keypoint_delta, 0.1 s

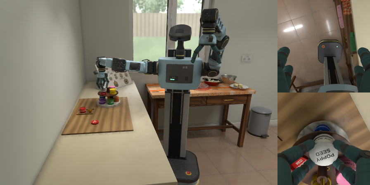R -305 452 1617, 0 100 0, 50 0 87, 29, tips 20 -22 129, 19 23 130, -19 23 130, -19 -23 131. L 353 151 1049, 0 100 0, -99 0 16, 112, tips 19 66 131, 19 -66 131, -19 -66 131, -19 66 131. Base. Camera 605, 0 30 95, 100 0 0

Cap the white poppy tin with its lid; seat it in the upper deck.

R500500500502501504498501496t500498500i500502500m500502500r500498500 L500500500 B500500500
